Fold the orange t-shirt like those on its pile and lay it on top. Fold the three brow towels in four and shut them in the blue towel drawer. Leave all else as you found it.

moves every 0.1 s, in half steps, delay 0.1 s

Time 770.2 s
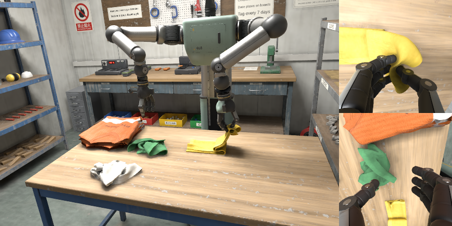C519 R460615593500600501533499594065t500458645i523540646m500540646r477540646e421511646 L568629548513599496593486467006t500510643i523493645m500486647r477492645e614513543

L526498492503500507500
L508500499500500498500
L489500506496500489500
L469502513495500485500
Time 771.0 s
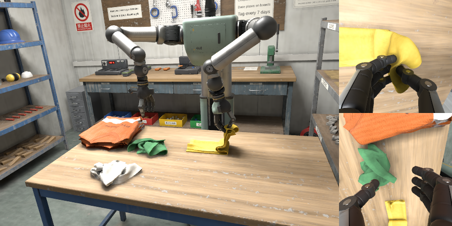C519 R460615593500600501533499594065t500458645i523540646m500540646r477540646e421511646 L562630550523597492591475468006t500510644i523493645m500486647r477492645e604514544

L450508519495500483500e399520530
L452512520495500485500e407514532
L456512516496500489500e411506541
L458518517496500491500e422512539
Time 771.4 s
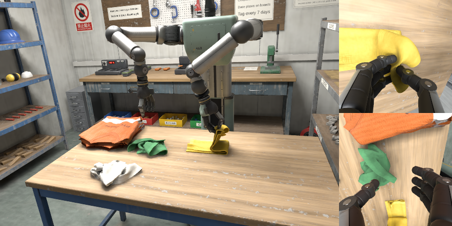C519 R460615593500600501533499594065t500458645i523540646m500540646r477540646e421511646 L551632554535593488588463469005t500510644i523493645m500487647r477492645e581516550

L458520517496500491500e429526542
L459522515496500489500
L463524514496500489500
L470518511496500491500
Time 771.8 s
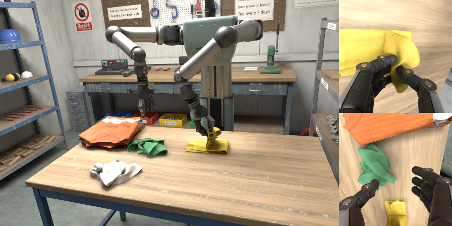C519 R460615593500600501533499594065t500458645i523540646m500540646r477540646e421511646 L541637556542589485584455470005t500510644i523494645m500487647r477493645e565521559

L478514510496500491500
L489506506497500493500e475530526
Le490516510
hold
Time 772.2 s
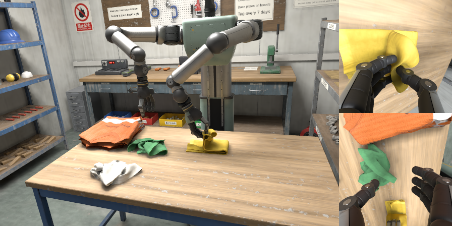C519 R460615593500600501533499594065t500458645i523540646m500540646r477540646e421511646 L537639558547587484582450472005t500510644i523494645m500487647r477493645e556528567

hold
hold
hold
L493508505
